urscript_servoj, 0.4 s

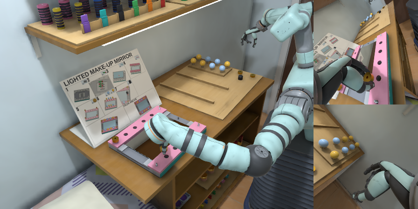R joints 62 136 -45 123 120 -48 41, 467 -425 138, 0 1 -100, 100 -9 0, 34, tips 15 6 105, 18 73 105, 4 32 88. L joints 12 90 26 76 154 -108 -27, 472 537 85, 0 -2 -100, -59 81 -1, 21, tips 12 -22 104, 18 -56 105, 3 -56 105. Torso joints 96. Base. Camera 84 1130 754, 47 -68 -56, -84 -54 -5
servoj([1.0818, 2.3738, -0.7850, 2.1517, 2.0977, -0.8365, 0.7104]) # right
rq_move(148) # right
set_thumb([0.015, 0.006, 0.105]) # right
set_index([0.018, 0.073, 0.105]) # right
set_middle([0.004, 0.032, 0.088]) # right
servoj([0.2016, 1.5637, 0.4458, 1.3198, 2.6806, -1.8904, -0.4653]) # left
rq_move(189) # left
set_thumb([0.012, -0.022, 0.104]) # left
set_index([0.018, -0.056, 0.105]) # left
set_middle([0.003, -0.056, 0.105]) # left
set_torso([0.096])
set_base([0.000, 0.000, 0.0000])

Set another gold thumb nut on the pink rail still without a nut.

servoj([1.0819, 2.3747, -0.7852, 2.1522, 2.0978, -0.8367, 0.7103]) # right
set_thumb([0.015, 0.006, 0.104]) # right
set_index([0.017, 0.072, 0.105]) # right
set_middle([0.005, 0.031, 0.089]) # right
servoj([0.3103, 1.5625, 0.3187, 1.1390, 2.6474, -1.9027, -0.5561]) # left
rq_move(236) # left
set_thumb([0.014, -0.038, 0.100]) # left
set_index([0.017, -0.046, 0.102]) # left
set_middle([0.004, -0.052, 0.103]) # left
set_base([0.000, 0.000, -0.0001])
